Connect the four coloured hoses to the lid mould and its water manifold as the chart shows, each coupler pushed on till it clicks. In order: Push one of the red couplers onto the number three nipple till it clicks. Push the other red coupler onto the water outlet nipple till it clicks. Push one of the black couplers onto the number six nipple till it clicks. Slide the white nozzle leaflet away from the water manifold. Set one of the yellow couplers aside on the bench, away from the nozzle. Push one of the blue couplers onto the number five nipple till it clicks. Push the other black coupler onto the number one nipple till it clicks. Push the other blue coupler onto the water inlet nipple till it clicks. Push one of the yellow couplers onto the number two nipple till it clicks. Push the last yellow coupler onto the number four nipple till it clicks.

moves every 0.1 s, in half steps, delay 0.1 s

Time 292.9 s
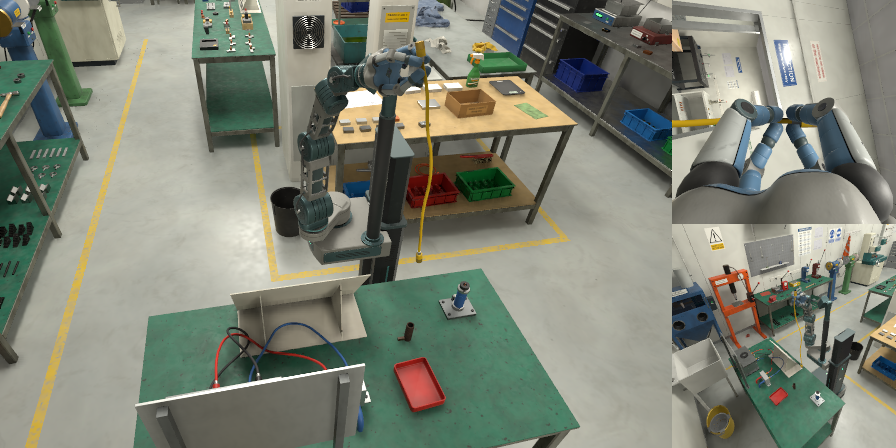C541 R545595492561459432428436474013t500485656i517500657m500517657r485500656e489687561

B560500500
B564500500
B566500500
B567500500
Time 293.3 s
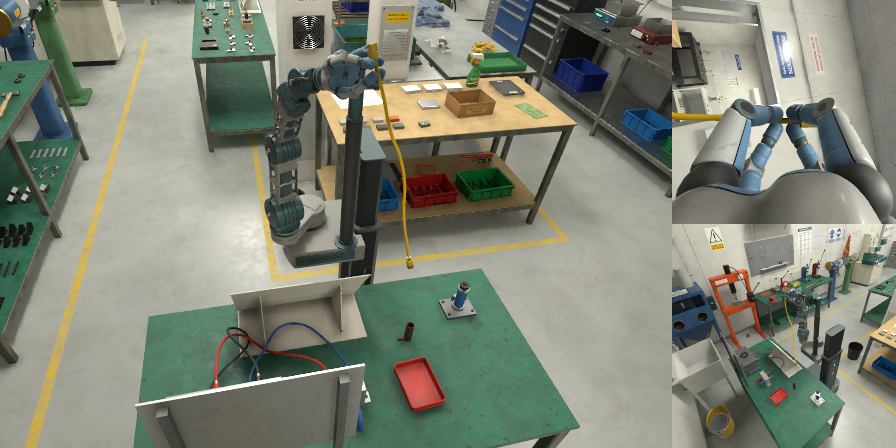C541 R519595487561459432428436474013t500485656i517500657m500517657r485500656e463687555

B565500500
B562500501
B557500501
B551500500
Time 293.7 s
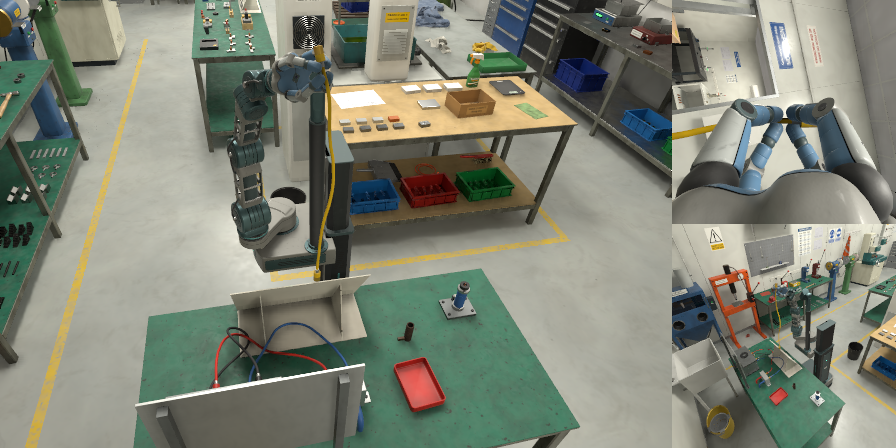C541 R491595480561459433428436474013t500485656i517500657m500517657r485500656e435687549

B544500500
B536500500
B526500500
B515500500
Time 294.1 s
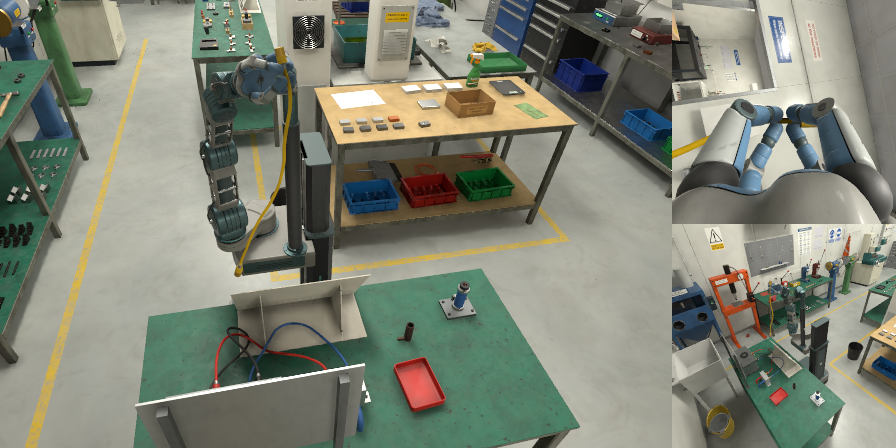C541 R473595476561459433428436474013t500485656i517500657m500517657r485500656e415687545

hold
hold
hold
hold
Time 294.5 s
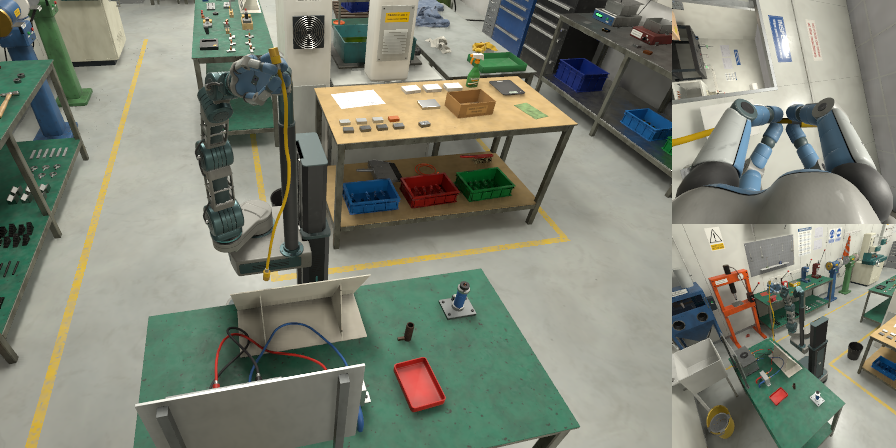C541 R471595476561459433428436474013t500485656i517500657m500517657r485500656e412687544

hold
hold
hold
hold
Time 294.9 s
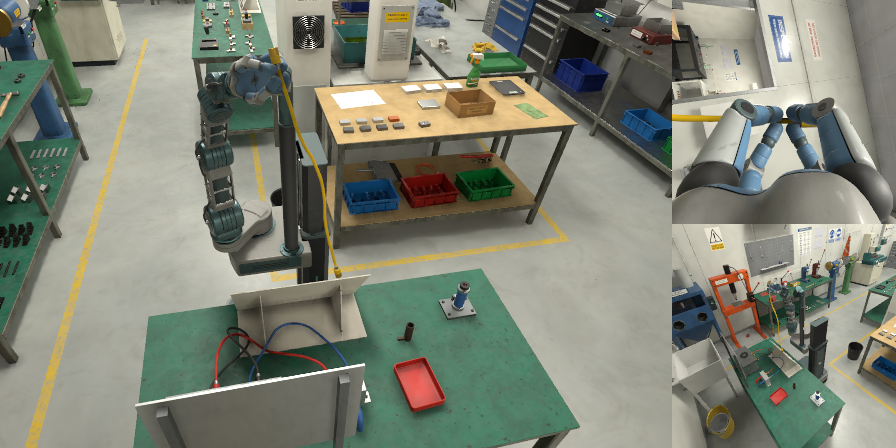C541 R471595476561459433428436474013t500485656i517500657m500517657r485500656e412687544

hold
hold
hold
hold
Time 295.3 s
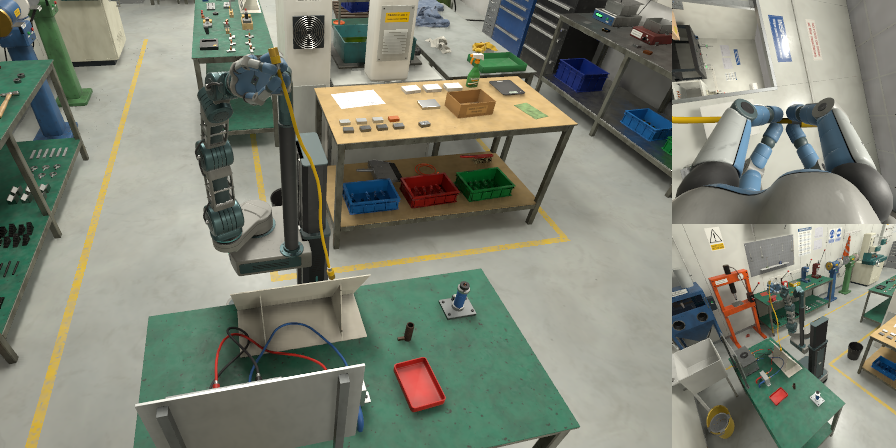C541 R471595476561459433428436474013t500485656i517500657m500517657r485500656e412687544

hold
hold
hold
hold
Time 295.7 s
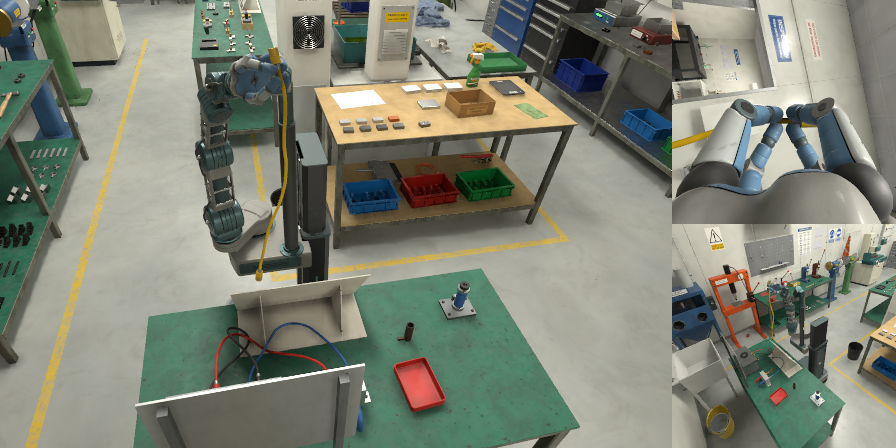C541 R471595476561459433428436474013t500485656i517500657m500517657r485500656e412687544

hold
hold
hold
hold
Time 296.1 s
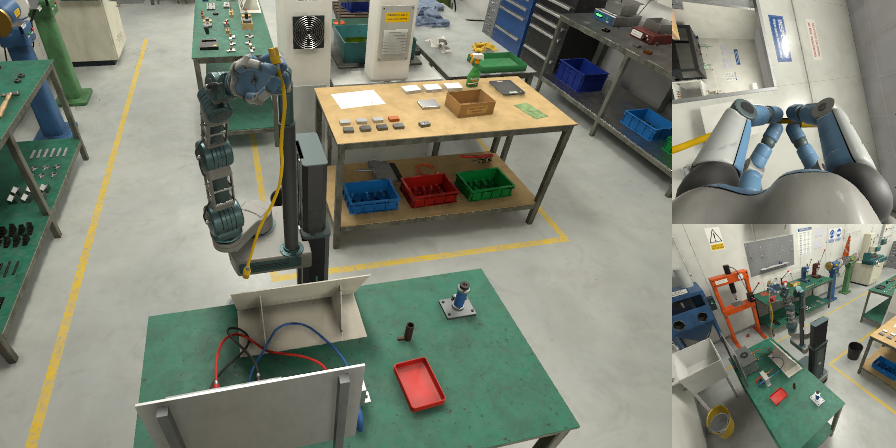C541 R471595476561459433428436474013t500485656i517500657m500517657r485500656e412687544

hold
hold
hold
hold
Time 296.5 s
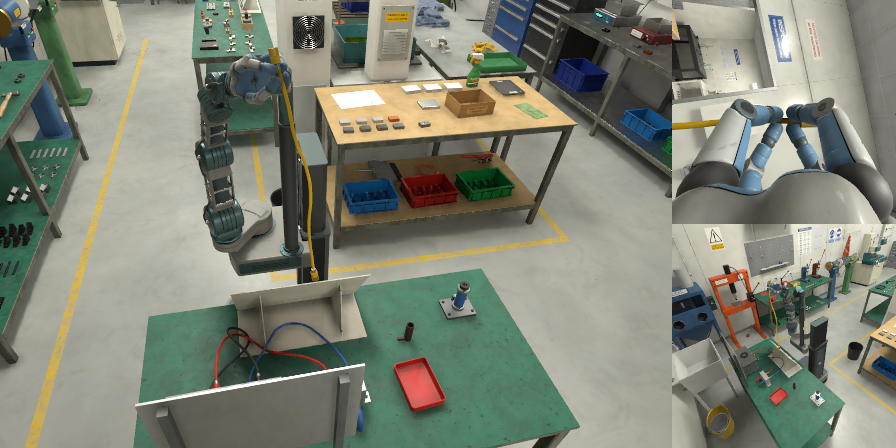C541 R471595476561459433428436474013t500485656i517500657m500517657r485500656e412687544

hold
hold
hold
hold
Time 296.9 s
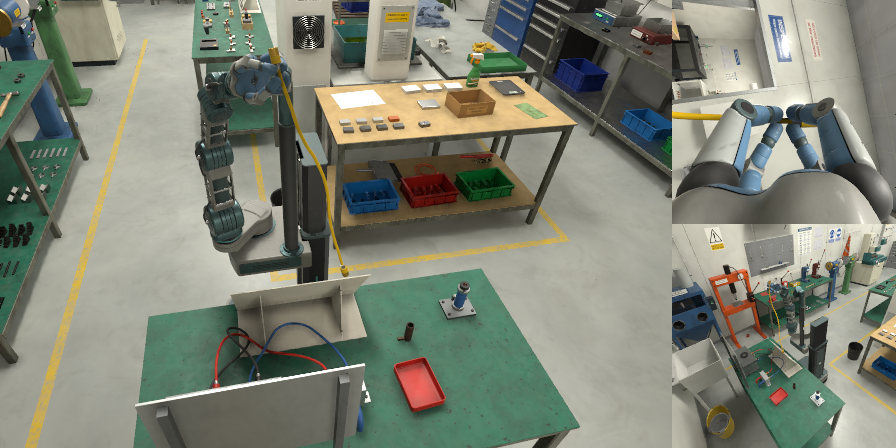C541 R471595476561459433428436474013t500485656i517500657m500517657r485500656e412687544

hold
hold
hold
hold
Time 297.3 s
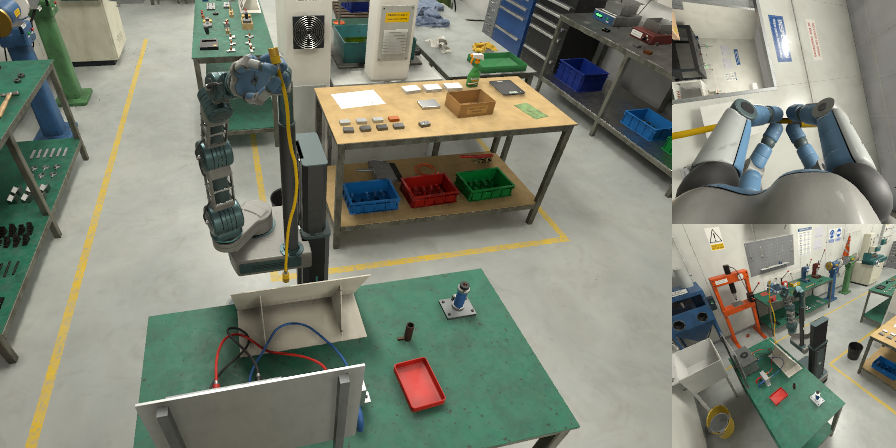C541 R471595476561459433428436474013t500485656i517500657m500517657r485500656e412687544

hold
hold
hold
hold
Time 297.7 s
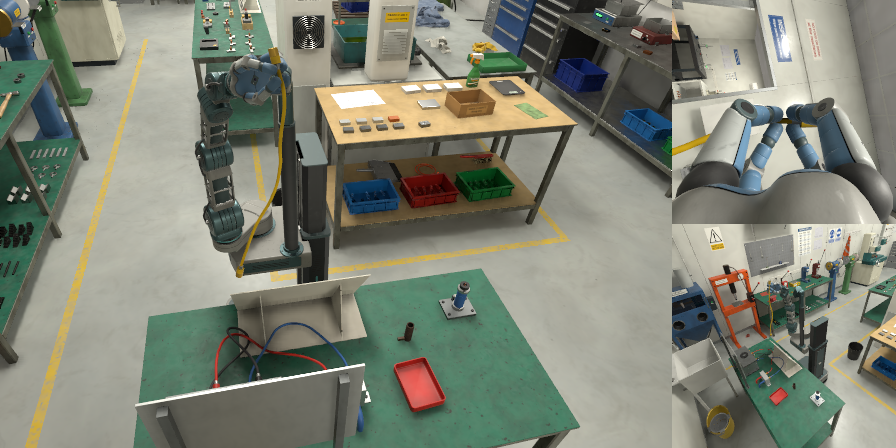C541 R471595476561459433428436474013t500485656i517500657m500517657r485500656e412687544

hold
hold
hold
hold
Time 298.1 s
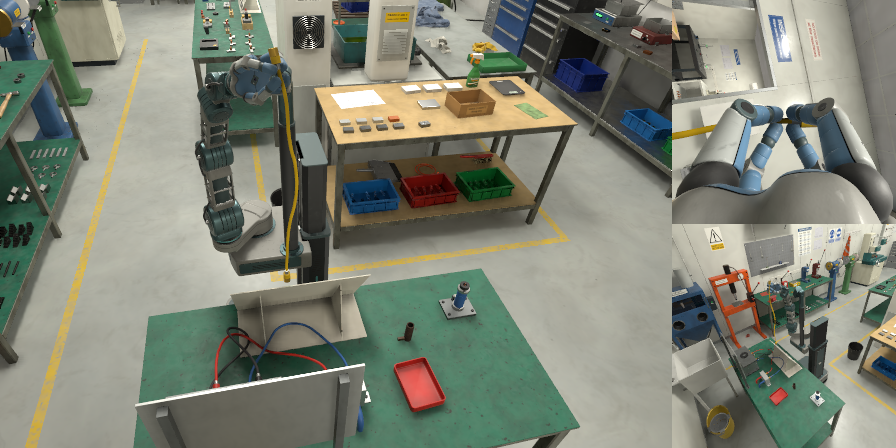C541 R471595476561459433428436474013t500485656i517500657m500517657r485500656e412687544

hold
hold
hold
hold
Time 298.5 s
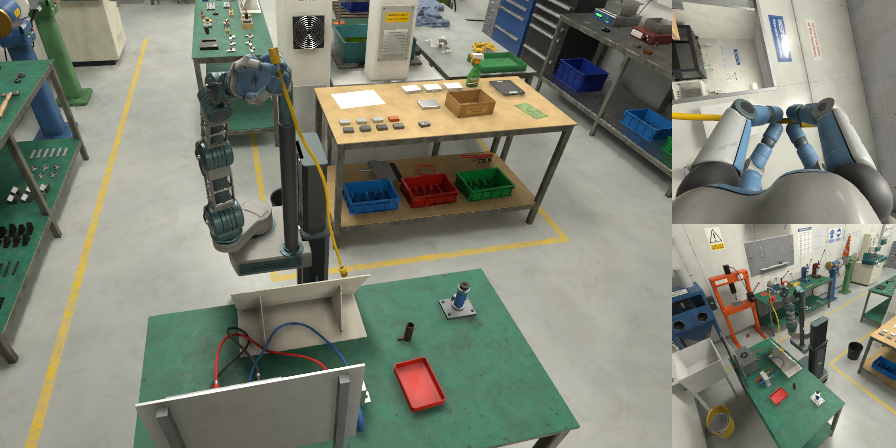C541 R471595476561459433428436474013t500485656i517500657m500517657r485500656e412687544

hold
hold
hold
hold
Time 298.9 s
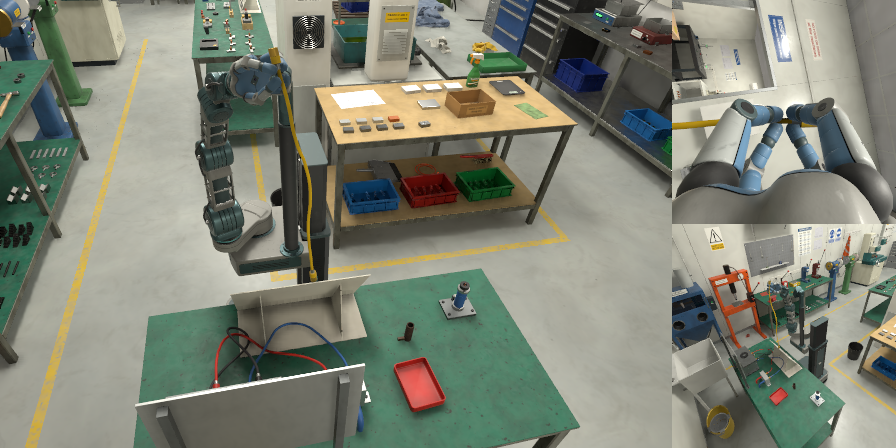C541 R471595476561459433428436474013t500485656i517500657m500517657r484500656e412687544

hold
hold
hold
hold
